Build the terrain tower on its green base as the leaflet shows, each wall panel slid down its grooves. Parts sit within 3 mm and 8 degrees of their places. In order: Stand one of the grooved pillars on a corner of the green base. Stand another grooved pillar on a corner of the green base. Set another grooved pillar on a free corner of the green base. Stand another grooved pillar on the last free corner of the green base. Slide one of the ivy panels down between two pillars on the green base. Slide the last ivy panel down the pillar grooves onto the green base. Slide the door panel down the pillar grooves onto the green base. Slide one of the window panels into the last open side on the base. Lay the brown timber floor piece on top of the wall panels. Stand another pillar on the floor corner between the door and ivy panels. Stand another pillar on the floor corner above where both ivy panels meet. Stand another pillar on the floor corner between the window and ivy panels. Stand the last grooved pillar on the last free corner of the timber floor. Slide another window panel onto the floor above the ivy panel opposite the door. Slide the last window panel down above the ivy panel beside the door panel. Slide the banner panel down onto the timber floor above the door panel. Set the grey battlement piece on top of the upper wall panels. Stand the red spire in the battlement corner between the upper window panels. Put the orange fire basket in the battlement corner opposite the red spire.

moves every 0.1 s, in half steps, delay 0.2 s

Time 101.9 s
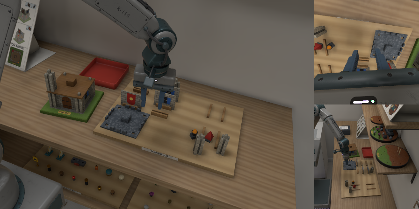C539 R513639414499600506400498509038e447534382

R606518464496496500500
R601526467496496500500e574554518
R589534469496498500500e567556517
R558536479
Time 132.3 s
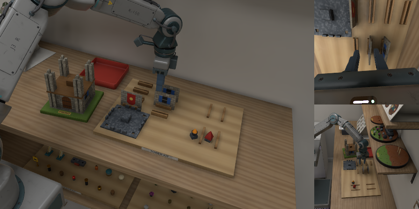C539 R517648453499600500525500597033e443562416

R510512503
hold
R500500500
hold
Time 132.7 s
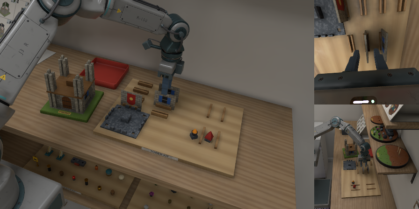C539 R521651454499600500532501595033e446565417

R500502500
R500512500
R499522498
R500530500
R500530500502500499500
R500526500
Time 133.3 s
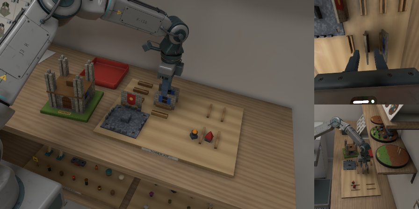C539 R521654454499600500532501595033e447567418

R500518500
R500508500
hold
hold
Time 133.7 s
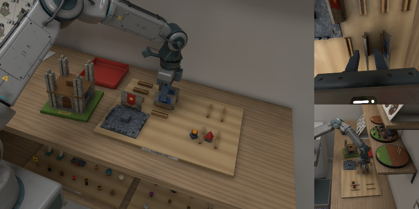C539 R521659454499600501532500595033e447568418

R500500500500500500467
hold
hold
hold
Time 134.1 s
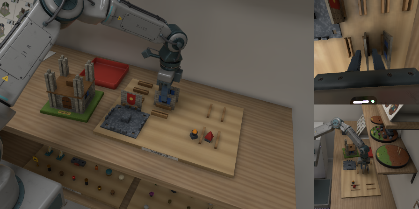C539 R521659454499600501532500595003e447568418

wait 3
R500494500
R500484500
R500460500
R496436500
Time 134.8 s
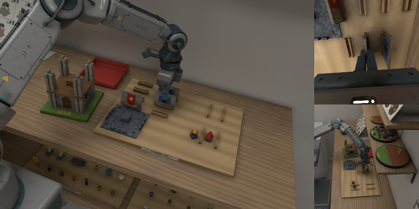C539 R521659454499600501532500595003e447567418

R479418495499500498500
R455412490499498498500e449448479
R433420488
R416434488497496499500
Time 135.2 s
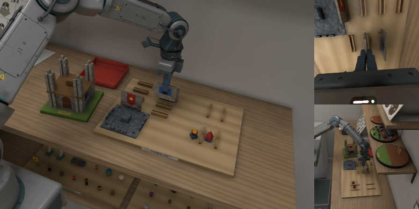C539 R518645454500600501532500595003e441559414

R406446492497496499500
R401452494499496498500
R399456499499496496500
R397458502497496497500
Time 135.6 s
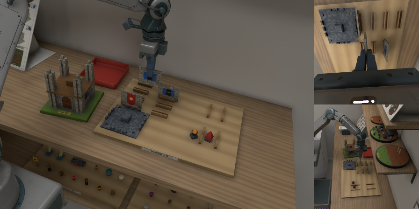C539 R500631452501600500529500596003e424546407

R400460507497496499500e429466461
R402460513499496498500
R402458517499496498500
R401458522499494498500
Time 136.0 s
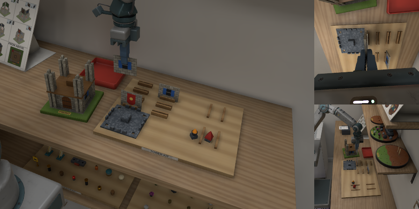C539 R479622453504600499526500597003e409539399

R401460528499494498500
R403464532499496496500
R403474538499496496500e453504491
R407488541499496498500e457512500
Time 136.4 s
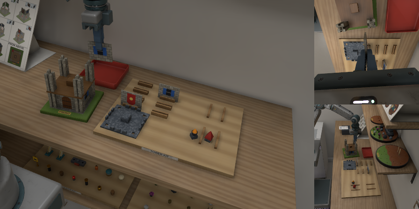C539 R458614458506600499522500597003e399535391

R428518535
R453542523500498500500
R478546511500498500500
R493538503
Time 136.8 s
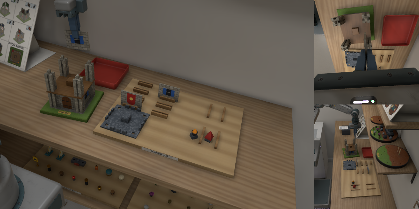C539 R441614465508600498520500598003e392538393

R500520500
hold
hold
R500500500
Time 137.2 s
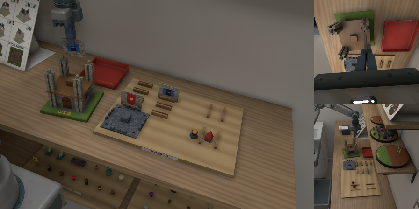C539 R440621466508600498519500598003e391539394

R500502500
R502508499
R502516499
R501518502
R501514502
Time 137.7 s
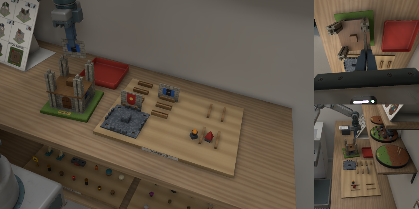C539 R440622466508600498519500598003e391540394

R498510501
R497508499
R497508499
R500510500
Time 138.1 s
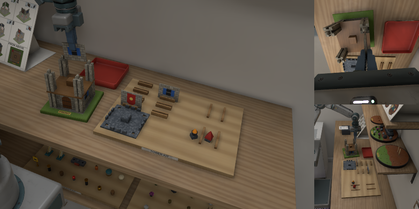C539 R439625466508600498519500598003e391540395

R502510499499500503500
R504512499500500506500
R504514499501500508500
R504518499502500510500
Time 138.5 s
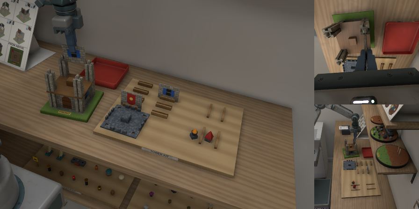C539 R439627466507600498519501598003e392541396

R504526500501500508500
R504534500503500507500
R502540499
R501540497
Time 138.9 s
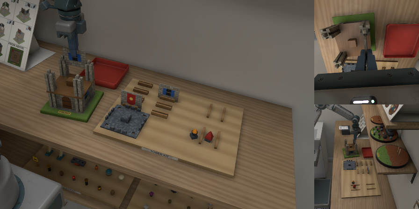C539 R440632466501600499519501598003e394541398

R500536500
R500528500e493514514
R500518500
R500510500
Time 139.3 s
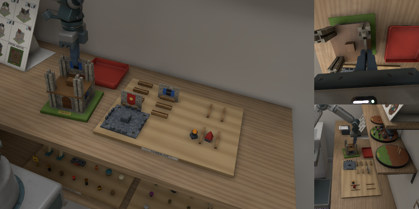C539 R440639466499600499519501598003e394544401

R500504500
hold
hold
R500500500498500501515
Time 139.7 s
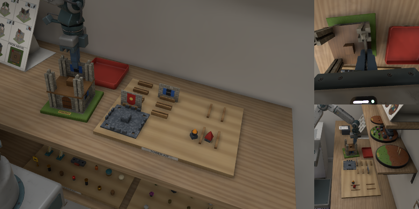C539 R440641466499600500519500598003e394544402

hold
hold
hold
hold
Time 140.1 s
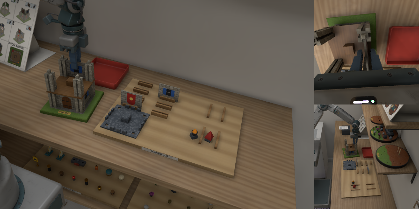C539 R440641466499600499519501598018e394545402

hold
R500486500
R502470499
R504446499
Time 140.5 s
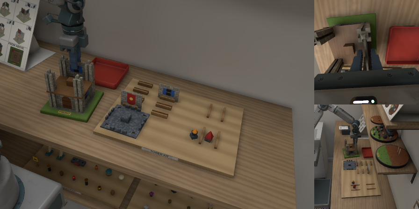C539 R440641466499600499519501598018e394544402

R510432498
R534438499500502500500
R564460498500504500500
R589488501500504500500
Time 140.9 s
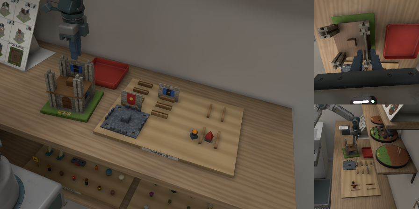C539 R443628466499600499520501598018e396541398

R600508501500504500500
R603524500500504500500e550528545
R603530500500506500500
R603532500
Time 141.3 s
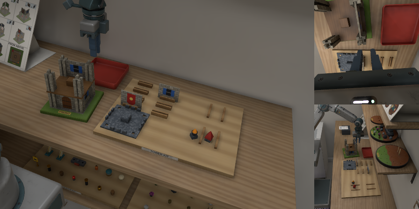C539 R466630466499600499523501597018e406544405

R603532500502504499500
R603532500502504499500
R601532501502506499500
R601532501
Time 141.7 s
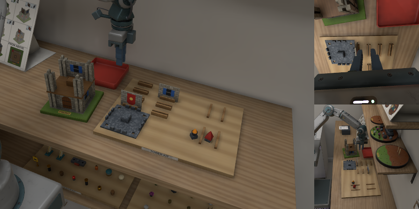C539 R485635466499600500526501597018e420551413

R601532499500504500500e571552528
R601532499500504500500
R600534501499504498500
R595536501501504497500
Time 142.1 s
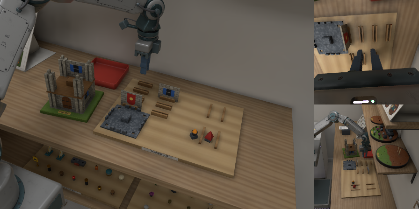C539 R506642466498600500529501596018e436562418

R584536501502504499500
R558532501
R534524499500502500500
R513512499
